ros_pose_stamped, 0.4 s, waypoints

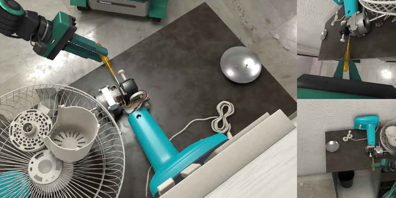R 977 151 36, -10 73 -67, 44 -57 -69, 17. Camera 1404 371 901, -34 -6 -94, -17 98 0
pose: {position: {x: 0.9775, y: 0.1508, z: 0.0357}, orientation: {x: -0.885, y: -0.230, z: -0.046, w: 0.403}}
gripper: {position: 0.0171}

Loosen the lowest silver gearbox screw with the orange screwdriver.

pose: {position: {x: 0.9793, y: 0.1572, z: 0.0374}, orientation: {x: -0.930, y: -0.297, z: -0.143, w: 0.164}}
gripper: {position: 0.0083}
